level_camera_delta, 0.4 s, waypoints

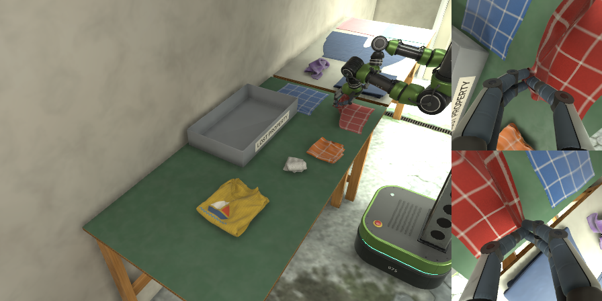R 640 903 1628, -46 87 19, -38 -39 84, 0, tips 0 -5 145, 12 0 146, -12 2 147. L 511 903 1473, -32 87 38, 91 39 -13, 0, tips 0 8 146, 12 -5 147, -12 -4 147. Base. Camera 1004, -3 62 78, 100 4 0

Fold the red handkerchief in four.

R523503478514488505500t500512494i500490495m500489495 L520503481502514515500t500485493i500512495m500512495 B500501500
